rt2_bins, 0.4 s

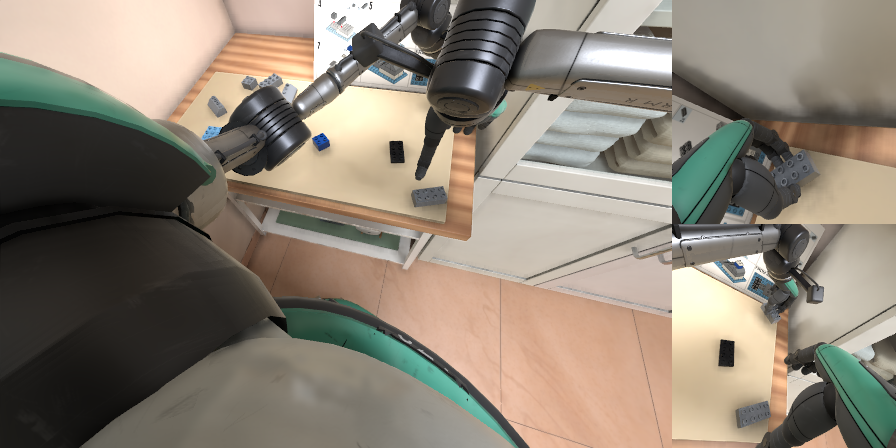R 423 82 159, 0 0 -100, 100 0 0, 96, tips 15 -12 123, 21 106 124, 4 106 125, -13 107 122, -28 104 102. L 686 150 57, 0 0 -100, -88 47 0, 25, tips 15 -25 124, 23 -65 125, 6 -65 125, -10 -40 61, -21 -40 55. Base. Camera 112 39 465, 32 30 -90, 56 -82 -8

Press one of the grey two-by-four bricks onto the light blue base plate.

0 128 128 128 128 128 128 0 128 128 128 128 128 128 128 128 128 128 128 128 128 128 128 126 131 132 128 128 129 228 128 128 128 128 128 128 128 128 128 128 128 127 128 128 127 128 128 128
